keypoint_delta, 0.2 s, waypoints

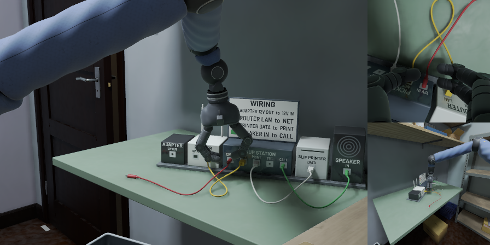R 122 413 1326, 14 99 5, -98 14 13, 30, tips 0 -27 159, 15 24 160, -15 27 161. Base. Camera 474, 0 22 98, 100 0 0

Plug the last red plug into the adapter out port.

R472483474492501510500499496t500501499i500500500m500497500 B500500500
